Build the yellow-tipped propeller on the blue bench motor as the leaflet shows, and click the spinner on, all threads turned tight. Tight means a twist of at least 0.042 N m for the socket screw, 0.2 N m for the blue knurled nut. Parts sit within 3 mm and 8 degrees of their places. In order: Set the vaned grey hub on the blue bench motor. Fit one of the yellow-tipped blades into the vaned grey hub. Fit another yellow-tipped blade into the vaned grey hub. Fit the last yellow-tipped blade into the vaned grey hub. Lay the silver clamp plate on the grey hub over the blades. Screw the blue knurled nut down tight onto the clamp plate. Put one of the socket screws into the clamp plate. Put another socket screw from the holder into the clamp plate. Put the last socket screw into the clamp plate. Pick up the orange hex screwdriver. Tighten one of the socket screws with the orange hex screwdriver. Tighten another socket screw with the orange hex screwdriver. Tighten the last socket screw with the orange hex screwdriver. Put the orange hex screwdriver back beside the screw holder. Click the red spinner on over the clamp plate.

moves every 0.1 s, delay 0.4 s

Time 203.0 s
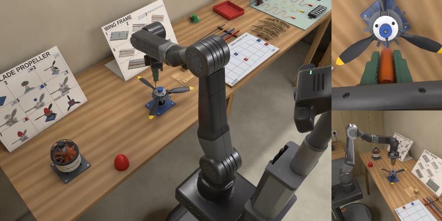C549 R482725497500600500511500401020e524636421

R500501499500562501500
R500501499500561500500
R500501499500561500500
R500501500499561500500
R500501500499561501500
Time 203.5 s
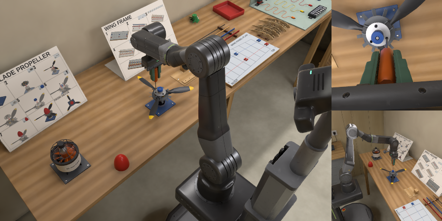C549 R482725497500600501415500447020e524635420

R500501499500561501500
R500501499501561500500
R500501500500561500500
R500501500500561501500
R500501500500561501500
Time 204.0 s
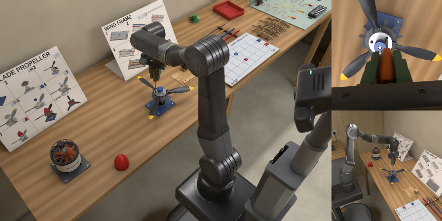C549 R482726497500600500415500552020e524636421

R500501500500561500500
R500501500500557500500
R501498499500537500500
R501495499500511501500
R500494499500478500500
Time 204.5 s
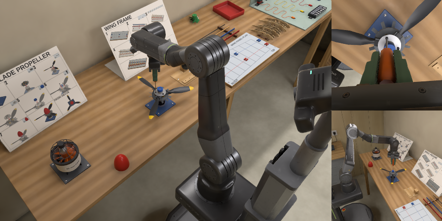C549 R482726497500600500509500600020e524636421

R500497499501453500500
R500499499500442500500
R501499499500441500500
R501499499500440500500
R501500498500440500500
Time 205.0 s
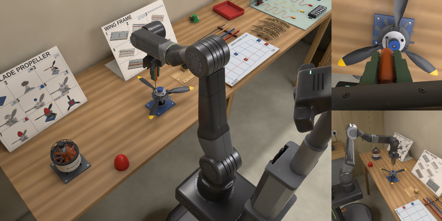C549 R482724497500600500547500588020e524636421

R501500499500440500500
R501499499500440500500
R501499499500440500500
R501499499500440500500
R501499499500440500500
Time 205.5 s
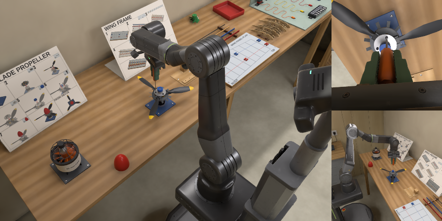C549 R482724497500600500443500582020e524635420

R501499499500440500500
R501499499500440500500
R501500499501440500500
R501500500501440500500
R500499500500440500500
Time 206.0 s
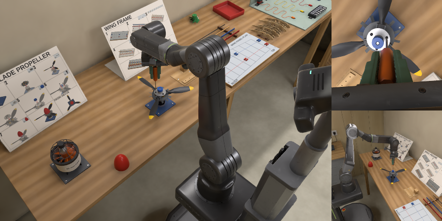C549 R482724497500600500401500486020e524635420

R500499500500440500500
R501499499500440500500
R501499499501440500500
R500499500501440500500
R500500500500439500500
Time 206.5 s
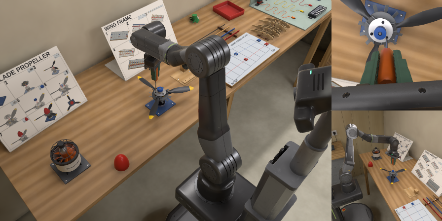C549 R482724497500600500469500405020e524635420

R500500499500439500500
R500499499500440500500
R500499499501444500500
R500503500501465500500
R501505499500487500500
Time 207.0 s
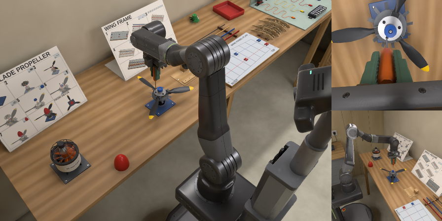C549 R482724498500600500571500430020e524635421

R501504499
hold
hold
R501501499500525500500
R501501499500550500500
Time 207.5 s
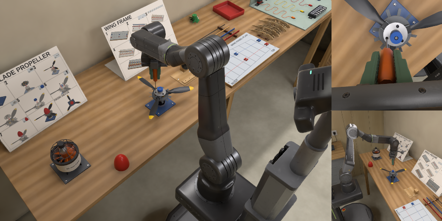C549 R482725497500600500600500499020e524636421

R501501499500560500500
R501501499500561500500
R501501499500561500500
R501501499500561500500
R501501499500561500500
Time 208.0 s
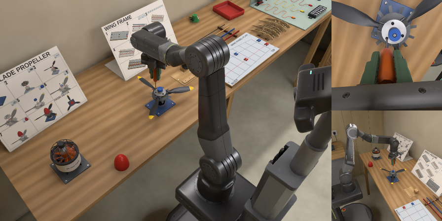C549 R482726497500600500589500455020e524636421

R500501499500561500500
R500501499500561500500
R500501499500561500500
R500501499500562501500
R500501499500562501500
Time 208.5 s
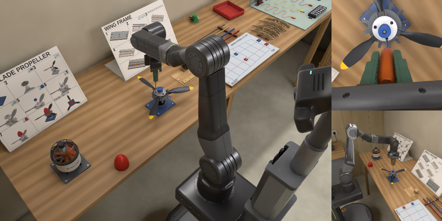C549 R482726497500600500500500400020e524636421

R500501499500561501500
R500501499500561500500
R500501499500561500500
R500501500500561501500
R500501500500561501500
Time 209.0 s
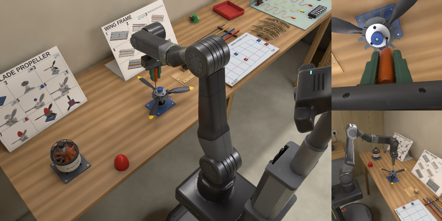C549 R482726497500600500410500456020e524636421

R500501500500562501500
R500501500500562500500
R500501500500561500500
R500501500500561500500
R500501500500561501500
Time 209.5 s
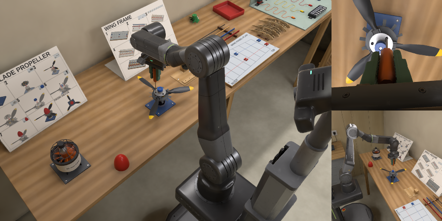C549 R482726497500600500421500561020e524636421

R501501500500561501500
R500501499500557500500
R500498499501537500500
R500495499501511500500
R500495499500480500500
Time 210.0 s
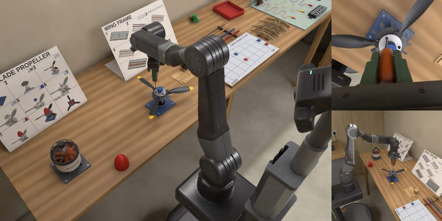C549 R482726497500600500520500598020e524636421

R500494499500455500500
R501497499500443500500
R501499499500441500500
R501500499500441500500
R501500498500440500500
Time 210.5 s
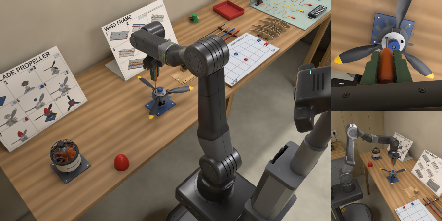C549 R482725497500600500539500592020e524636421

R501500499500440500500
R501499499500441500500
R501499499500441500500
R501500499500445500500
R501503499500465500500
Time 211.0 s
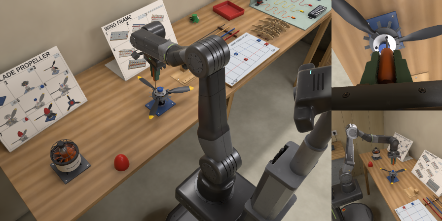C549 R482724497500600500436500577020e524635420

R500505499500487500500
R500504499
hold
R501501499500500500500
R500501499500502500500
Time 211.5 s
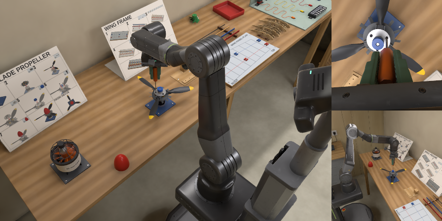C549 R482725497500600500400500502020e524635421

R500501499500513500500
R500501499500525500500
R500501499500530500500
R500501499500530500500
R500501499500520500500
hold
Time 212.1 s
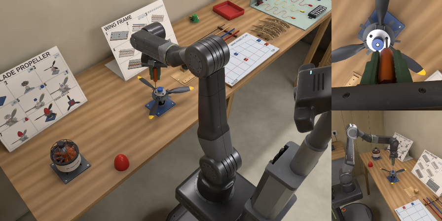C549 R482726497500600500400500508020e524636421

hold
R501501499500512501500
R501501499500523501500
R500501499500528500500
R500501499500529500500
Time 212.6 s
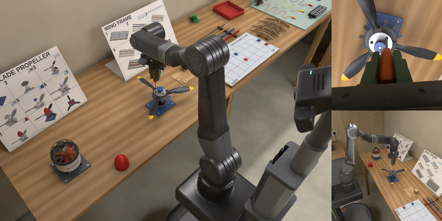C549 R482726497500600500410500544020e524636421

R500501499500529500500
R500501499500527500500
R500501499500521500500
R500501499500515500500
R500499499500495500500
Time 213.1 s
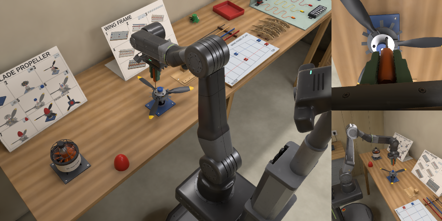C549 R482726497500600500431500573020e524636421

hold
hold
hold
hold
R501495499500499501500
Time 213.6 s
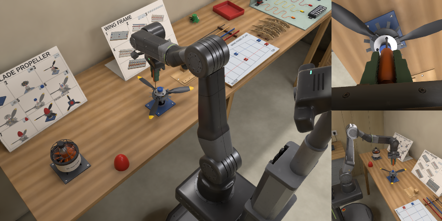C549 R482726497500600500450500587020e524636421

R501491499500496501500
R501489499500484500500
R500490499500471500500
R500489500500458500500
R501488500500450500500
R503491501500446500500
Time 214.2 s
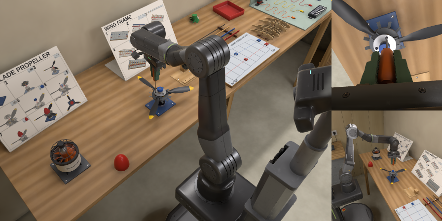C549 R482725497500600500446500584020e524635420

R504496503501445500500
R505499504501444500500
R505500503500444500500
R505499503500444500500
R505499504501444500500
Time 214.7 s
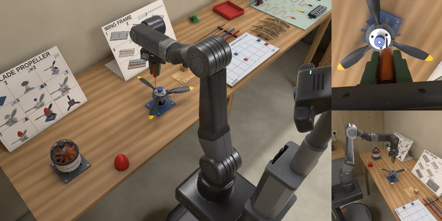C549 R482719498500600500402500521020e525635419

R505499504501445500500
R505500504500445499500
R505500503500444499500
R505500503500444500500
R506499503501444500500
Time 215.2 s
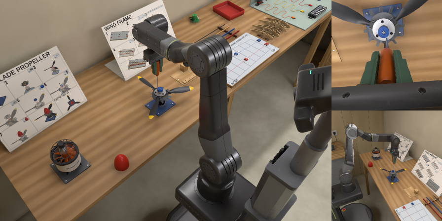C549 R485719500499600500432500427020e526635420

R506499504501444500500
R505499504500445500500
R504501503500445500500
R502504501500444500500
R501506499501444500500
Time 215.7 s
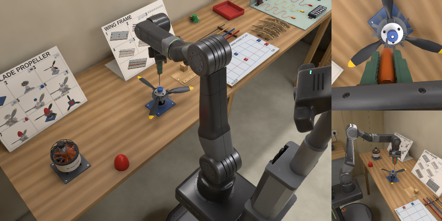C549 R487719502500600500528500404020e526635422

R500507499501446500500
R500506499500450500500
R501505499500462500500
R501503499500475500500
R501500499500488500500
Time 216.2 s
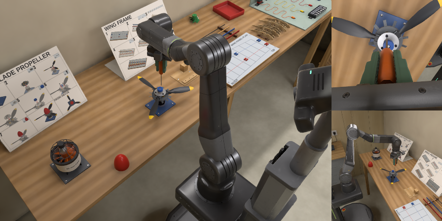C549 R489721504500600500597500474020e526636423

R500499499500496500500
hold
hold
R500504499
R500508499500504500500
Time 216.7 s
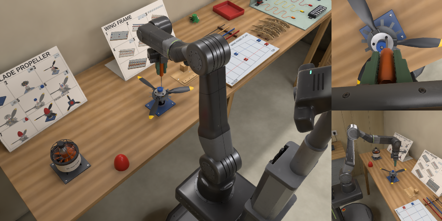C549 R489723504500600500594500534020e525636424

R500507499500524500500
R501503499500547501500
R501503499500558500500
R501502499500560500500
R501502499500561500500
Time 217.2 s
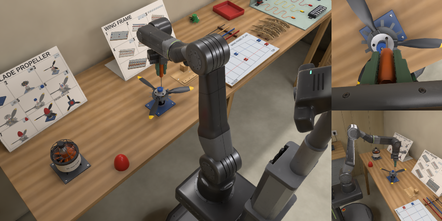C549 R489725504500600500596500528020e525636424

R501502499500561500500
R501502499499560500500
R501502499499560500500
R500502499500561500500
R500502498500561500500
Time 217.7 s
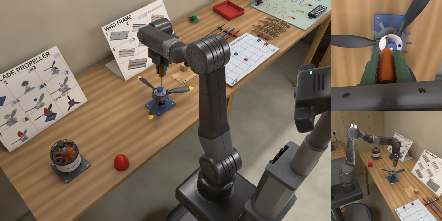C549 R489725504500600501571501430020e525636424

R500502498500560500500
R500502499499560500500
R500502499499561500500
R500502499500561500500
R500502498500561500500
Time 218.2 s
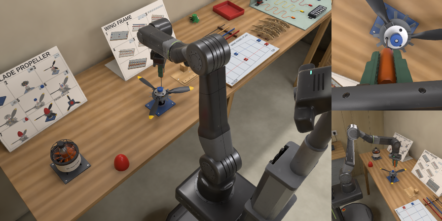C549 R489725503500600501469501405020e525636424

R500502499500560501500
R500502499500560501500
R500502499499561500500
R500502499499561500500
R500502499500560500500
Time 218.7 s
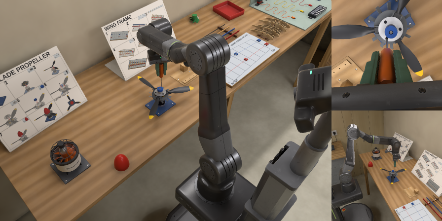C549 R489725503500600500401500486020e525636424

R500502499500560500500
R500502500500561500500
R500502500499561500500
R500502500500561501500
R500502499500560500500
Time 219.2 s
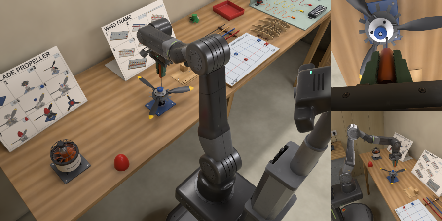C549 R488725503500600501443499582020e525636424

R500501499500556500500
R500499500500536500500
R501496499500510501500
R501495499500478501500
R500496499500453500500
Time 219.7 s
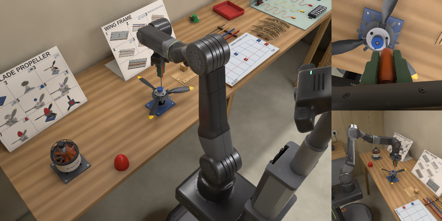C549 R488725504500600500548500588020e525636424

R500499499500442500500
R500500498500441500500
R501499498501441500500
R501499498501440500500
R501499498500440500500
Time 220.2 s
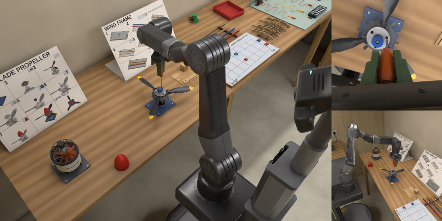C549 R488724504500600500525500597020e525636424

R501499499500440500500
R501499499500440500500
R501499499500440500500
R501499499500440500500
R501500499500440500500
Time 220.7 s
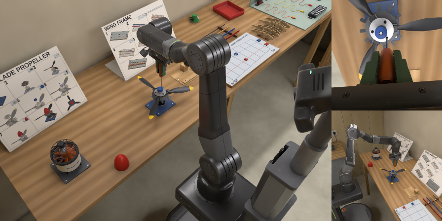C549 R488724503500600500432500574020e525636423

R501500499501439500500
R501499499501439500500
R501499499500440500500
R501499500500440500500
R501499500501440500500
